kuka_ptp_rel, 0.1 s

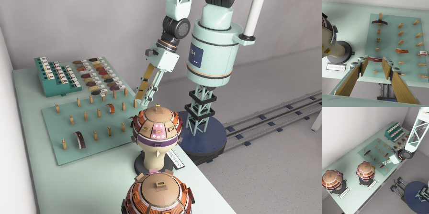R joints -30 47 138 22 -29 10, 616 262 170, 42 3 -91, -3 -100 -4, 52. Torso joints 227. Camera 1041 1067 788, -44 -68 -59, -87 50 8

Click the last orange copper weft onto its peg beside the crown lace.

PTP_REL {A1 3.01, A2 0.09, A3 -1.91, A4 -2.81, A5 4.32, A6 -0.03}
